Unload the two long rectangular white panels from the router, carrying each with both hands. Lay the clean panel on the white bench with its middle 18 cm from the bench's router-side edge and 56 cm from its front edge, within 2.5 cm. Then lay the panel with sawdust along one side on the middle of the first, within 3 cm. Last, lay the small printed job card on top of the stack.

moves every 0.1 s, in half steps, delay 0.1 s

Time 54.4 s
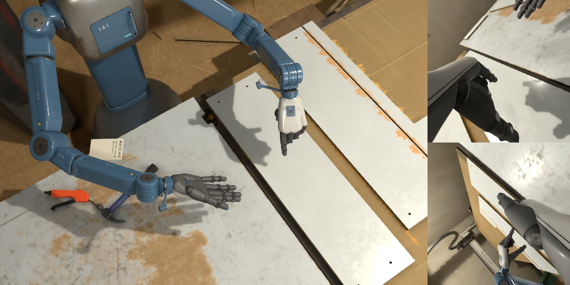C563 R499862402586461533546587483040t579647605i537700643m506718645r475706638l444671626e333868440 L557903462498600500488500599097t521515675i522357678m509438606r486443594l470445585e523884588

R569528516496510500500 L613482490499466494500
R562528515496510500500 L611484491498466496500
R558530514496508500500 L608484490498468496500
R548532513 L598490491500468496500
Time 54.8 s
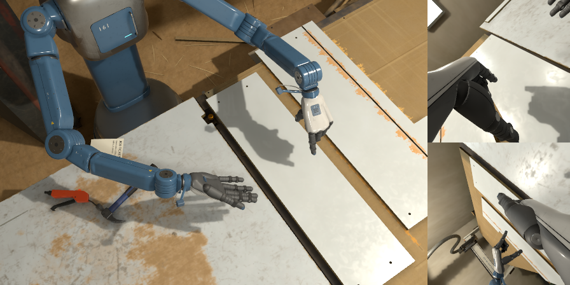C563 R515869405587461531546586477040t579647605i537700643m506718645r475706638l444671626e348871445 L583900460498600500463499593097t521515675i522357678m509438606r486443594l470445585e525874579

R542532513500504500500 L587500492499470494500
R533532513 L570512493499480494500
R527532516 L555522494
R523532516 L540532496
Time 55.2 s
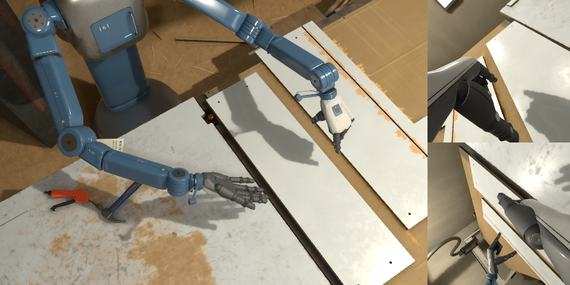C563 R524876408587461530546585475040t579647605i537700643m506718645r475706638l444671626e356874449 L601901459498600500448499585097t521515675i522357678m509438606r486443594l470445585e526868572

R520532515 L532538498
R518532514 L527544500
R516530515 L521542499
R509520509 L511526499
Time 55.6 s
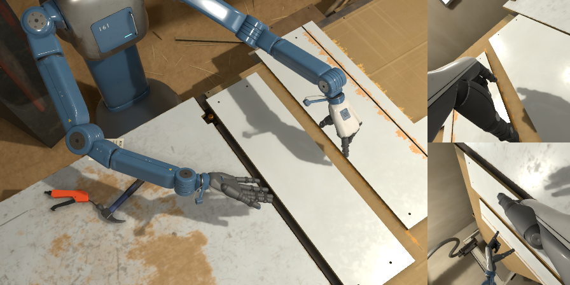C563 R528882410587461530546585475040t579647605i537700643m506718645r475706638l444671626e360877452 L608909458499600500448499585097t521515675i522357678m509438606r486443594l470445585e525866569

L499508498
hold
hold
hold
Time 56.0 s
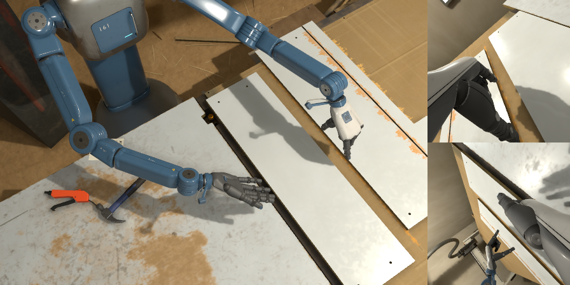C563 R530885411587461529546585475040t579647605i537700643m506718645r475706638l444671626e362878453 L610912458500600500448500585097t521515675i522357678m509438606r486443594l470445585e525867569

hold
hold
R494496501 L493494499
hold
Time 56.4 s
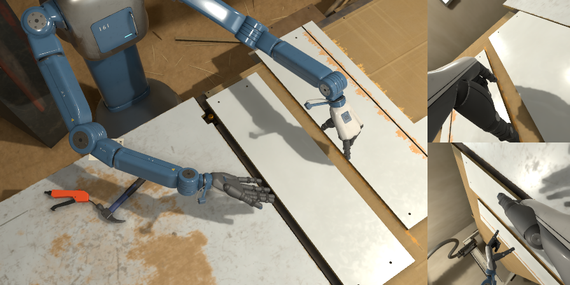C563 R530885411588461529546585475040t579647605i537700643m506718645r475706638l444671626e362878453 L610913458500600500448500585097t521515675i522357678m509438606r486443594l470445585e525867569

hold
R496494502
hold
hold
R496498502 L496498502
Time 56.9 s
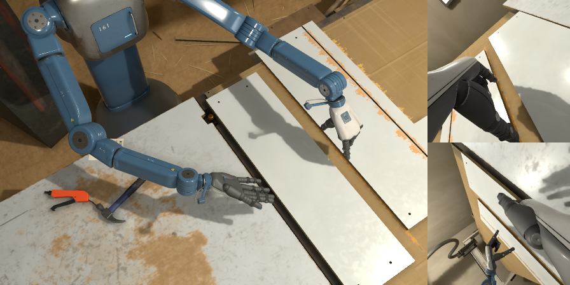C563 R530885411588461529546585475040t579647605i537700643m506718645r475706638l444671626e362878453 L609912458500600500448500585097t521515675i522357678m509438606r486443594l470445585e525867568

R496506502e514508507 L496506502e497500484
R496522502e513524505 L496522502e497518484
R496540500e514542507 L496540502e498534486
R496548500e515550508 L496548500e498540486
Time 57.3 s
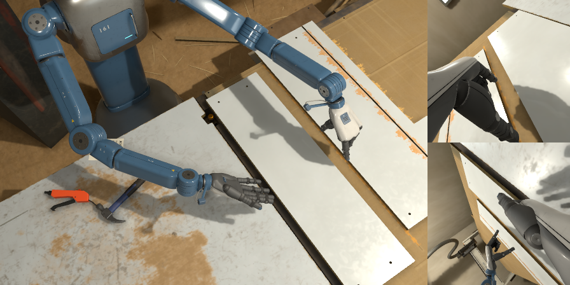C563 R530890411588462529546585475040t579647605i537700643m506718645r475706638l444671626e362882453 L609917458500600500448500585097t521515675i522357678m509438606r486443594l470445585e525872568

R496544502e515548508 L496544502e498538486
R496532502500500500500e513538505 L496530502e497530484
R496514502e513520505 L496512502
Re514506507 L496500502
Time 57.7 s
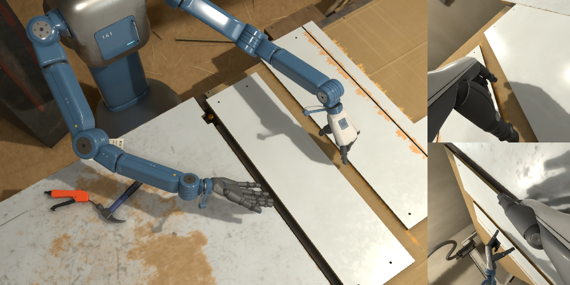C563 R530898411588462529546586476040t579647605i537700643m506718645r475706638l444671626e361890453 L609925458500600500448500585097t521515675i522357678m509438606r486443594l470445585e525880568

hold
hold
hold
hold
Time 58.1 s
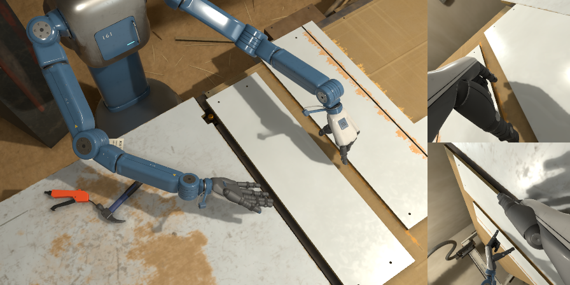C563 R530898411588462529546586475040t579647605i537700643m506718645r475706638l444671626e362890453 L609925458500600500448500585097t521515675i522357678m509438606r486443594l470445585e525879569

hold
hold
hold
hold
L496496502
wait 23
R496500502
R496504500
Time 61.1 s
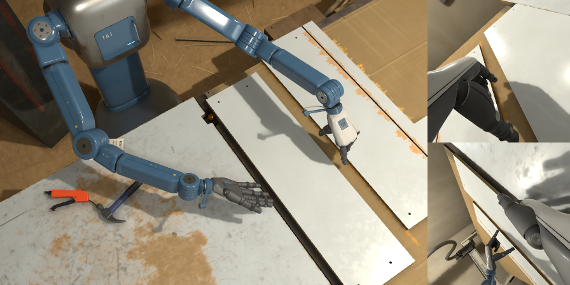C563 R530898411588462529546586475040t579647605i537700643m506718645r475706638l444671626e362890453 L609925458500600500448500585097t521515675i522357678m509438606r486443594l470445585e525879568

R496508500
R496508500
R496510502
R496510502
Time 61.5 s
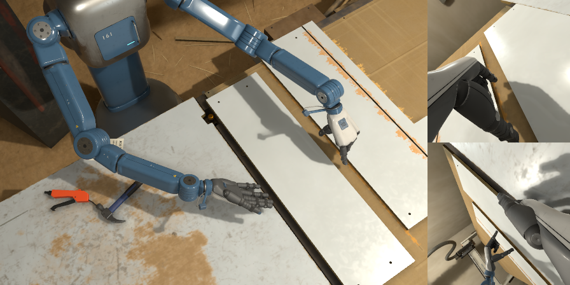C563 R530900411588462529546586476040t579647605i537700643m506718645r475706638l444671626e362891454 L609925458500600500448500585097t521515675i522357678m509438606r486443594l470445585e525879568

R496508502
R496508502
R496508502
R496510502
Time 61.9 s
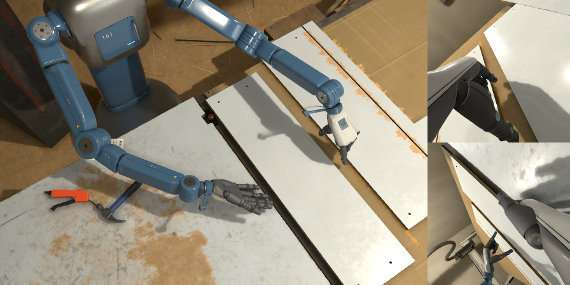C563 R530903411588462529546586475040t579647605i537700643m506718645r475706638l444671626e363892455 L609925458500600500448500585097t521515675i522357678m509438606r486443594l470445585e525879568

R496508502
R496508502
R496494502
Rr499503496
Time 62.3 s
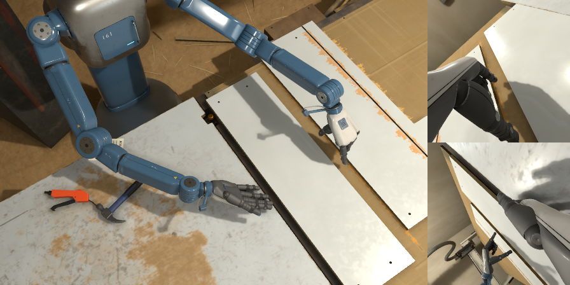C563 R529904411588461529546585475039t579647605i537700643m507717646r476703641l444671626e363893456 L609925458500600500448500585097t521515675i522357678m509438606r486443594l470445585e525879568

Rm499501498r498504496
hold
hold
Rr499503496
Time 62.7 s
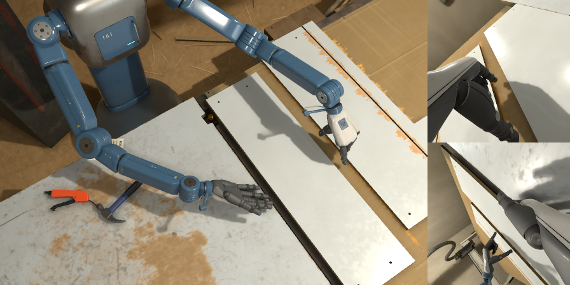C563 R530903411588461529546585475040t579647605i537700643m506718644r475705639l444671626e363893455 L609925458500600500448500585097t521515675i522357678m509438606r486443594l470445585e525879568

Rm500500501
R496502502 L496502502
R495508503 L495508503
R497510504r499503496 L495512503
R499510503m500501499 L496512502
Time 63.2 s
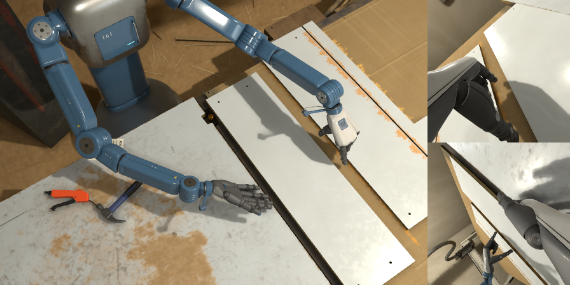C563 R529904411587461529546585475040t579647605i537700643m506718645r476704640l444671626e363893456 L609926458500600500448500585097t521515675i522357678m509438606r486443594l470445585e525880569

R503510507m500502497r497505494 L496512502
R507510510m500502497r497506493 L496512502
R512512512r496507491 L496510502
R516512515m499503496 L496508502
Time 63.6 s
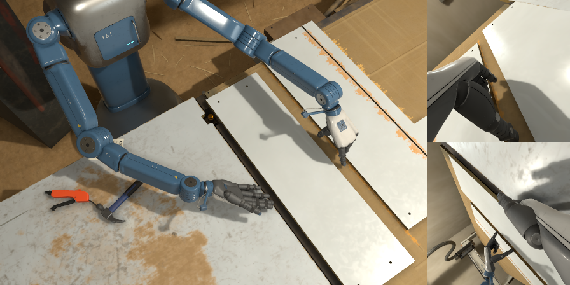C563 R530905412587461529546585475039t579647605i537700643m507716647r477702642l444671626e364894457 L609929458500600500448500585097t521515675i522357678m509438606r486443594l470445585e524881569

R518510514m498503496r496507490 L494506501
R519508517 L494504501
R518510516r495507491 L496502500500498500500
R516512515 L496502500
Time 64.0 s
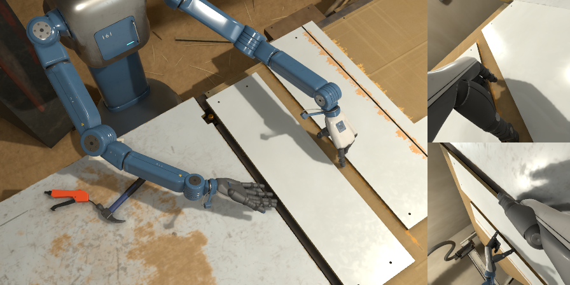C563 R535905415587461529546585474039t579647605i537700643m507717646r477702641l444671626e369893459 L608931458500600500448500585097t521515675i522357678m509438606r486443594l470445585e524882569

R514512515r494507492 L491500495
R518512518m497503497 L486500493
R520512519m497504496r493508491 L481500489
R525512524m496504496r492508490 L477500489
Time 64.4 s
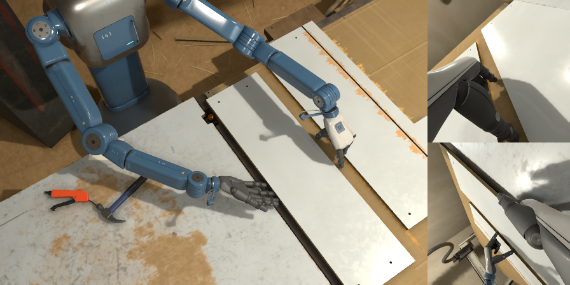C563 R537905415589464529543586473039t579647605i537700643m508715647r478701642l444671626e371891458 L606931457500600500447500585097t521515675i522357678m509438606r486443594l470445585e523883568

R522512523m496506494r491509490 L475500485499500503500
R519512522m495506493r490509489 L475500485496500506500
Rr489510488 L472502482492502515500i502494498
Rm495505493r489512486 L471502481486502522500t508502500i505493498
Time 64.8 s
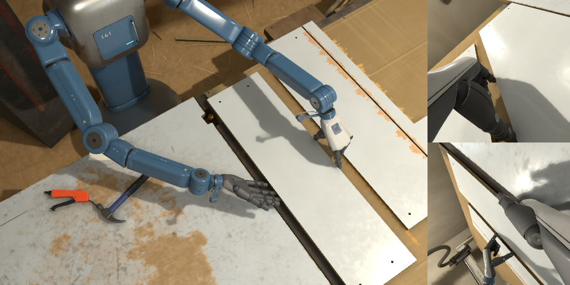C563 R539906417590468530540586469038t579647605i537700643m508714650r478701643l444671626e372888457 L603931456498600499446500584096t514514675i517356677m509438606r486443594l470445585e522884569

Rm494508490r488512485 L472500478489502519500t512503500i506493498
R512510512m495509489r488514482 L474500477494504510500t515504500
R511510510m494509488r488517477 L473500475t517504500i508493499
R508514512m494508488r487516477 L474500477t519504500i509493499
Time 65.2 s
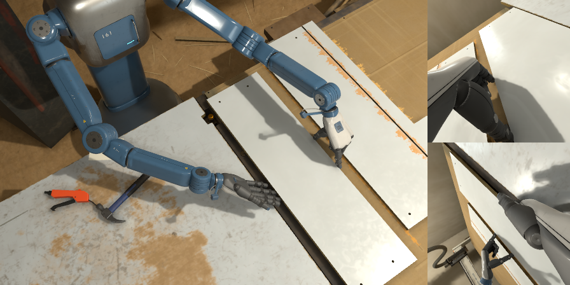C563 R540905417590470531540586468039t579647605i537700643m507715649r478701645l444671626e372888457 L602931455489599493445500584096t511514674i515355676m509438606r486443594l470445585e522884568

Rr486516477 Lt519503500i509492498
Rm494509487r486516476l499502496 Lt520502500i511495499
R508512521m494508489r486518474l499501497 Lt519501500i512496500
R511512523r485518473l499501497 Lt519500500
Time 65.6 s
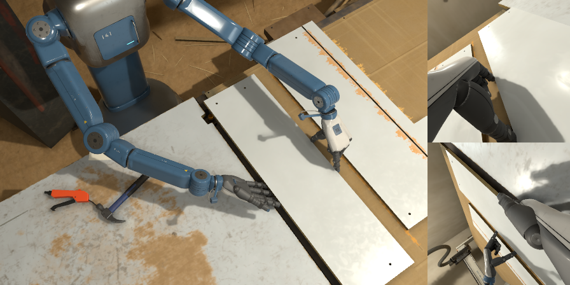C563 R539905416589466530542586471039t579647605i537700643m506715646r477701644l444674622e372889458 L601932453489599493447500585101t518517674i518352676m509438606r486443594l470445585e522884567

Ri501504494m494508490r485519471l498501496 L484496490t519500500i511496500
Ri501504494m494509489r485518472 L482496486t516500500
Ri501504493m495509489r484518472l499500497 Lt513498500
R509518518i500504493m495507491r484515476l500499499 Lt511497500i508499500
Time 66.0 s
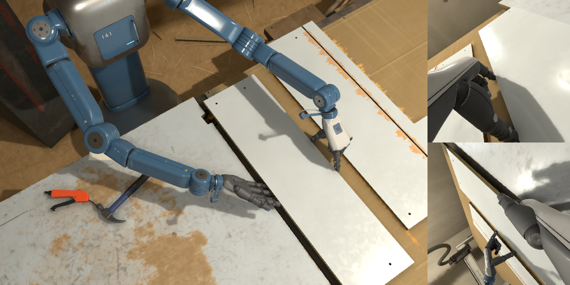C563 R540905416589467530542586470040t579647605i538701641m506717644r477703642l443675619e372889458 L601932454489599493447500585100t522515675i522349675m509438606r486443594l470445585e522884567

Ri500504493m495507492r484516475l501498503 Lt508498500
R509518518i500504493r484516475l501498504 Lt511498501i508501501
Ri500504492m495507493r483516474l501499503 Lt502497501
Ri500504491m495507492r483516473l501499502 Lt508498501i507502502
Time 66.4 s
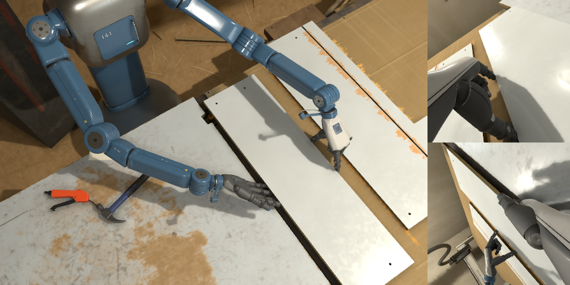C563 R540905416589466530542586470041t579647605i538702640m506717644r477703641l443674620e373889458 L601932454489599493446500584099t520514675i522349675m509438606r486443594l470445585e522884568

Ri500501496m495507493r483516472l501499502 Lt501497500
Ri500499502m495508490r483516474l501499502 Lt501497500
Ri500497505r482515473 Lt508498500i507502501
Ri500497505m496507490r482514474l500500501 Li507502501
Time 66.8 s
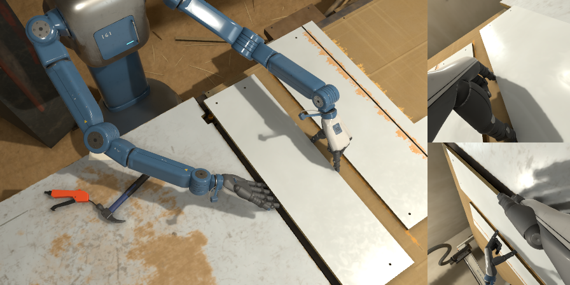C563 R540904416589466530542586470043t579647605i538705634m506718644r477704641l444674621e373889458 L601931454489599493445500584097t516512675i522350676m509438606r486443594l470445585e522884567

Ri500500502r482513477 Lt509499501i507502501
Rm496507491r482511480l500500501 Lt503496502i507501501
Rr482510481l501496504 L485498492t504496502
Ri500501498m497507491r482509483l500499501 Lt506497501i507499500
